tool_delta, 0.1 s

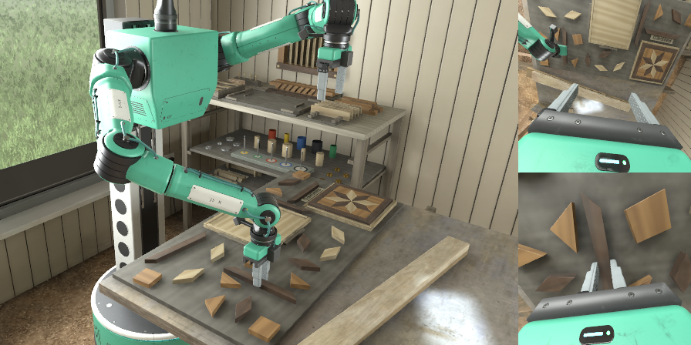R 42 754 1050, 0 100 0, 56 0 83, 23. L 208 287 1256, 0 100 0, 56 0 83, 97. Base. Camera 1511, 2 39 92, 100 -5 0

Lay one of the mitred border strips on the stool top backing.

R500501477500500498494 L513519526500500511460 B500500500
